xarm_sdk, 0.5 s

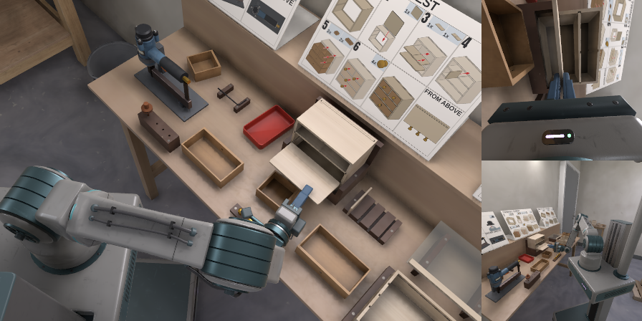R 235 -528 92, 83 -56 0, 0 0 100, 5. Base. Camera -240 -341 1030, 51 -2 -86, 4 -100 4
arm.set_servo_cartesian([235.3, -528.2, 91.6, 90.1, 0.1, 55.9])
arm.set_gripper_position(37)
base.move(0.0, 0.0, 0.0)

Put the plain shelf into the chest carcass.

arm.set_servo_cartesian([243.2, -536.9, 92.1, 90.4, -0.3, 56.4])
arm.set_gripper_position(1)
